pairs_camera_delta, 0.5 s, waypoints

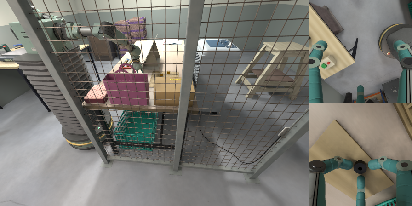R -148 -235 1195, 4 77 63, 22 61 -76, 34, tips 0 -25 133, 22 12 133, -21 13 133. L -1164 -715 1460, 4 78 63, 98 7 -16, 142, tips 0 82 147, 71 -41 147, -71 -41 147. Base. Camera 579, -5 -78 -63

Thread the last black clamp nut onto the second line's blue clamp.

R: position x=+1 y=+4 z=+4 rotation rx=-0.3 ry=-0.6 rz=-0.3 grip=-6 thumb thumb_x=+0 thumb_y=+5 thumb_z=+0 index index_x=-4 index_y=-2 index_z=+0 middle middle_x=+4 middle_y=-3 middle_z=+0 | L: position x=+0 y=+0 z=+0 rotation rx=-0.1 ry=+0.1 rz=-0.1 | base forward=+0 left=+0 turn_left=+0.0
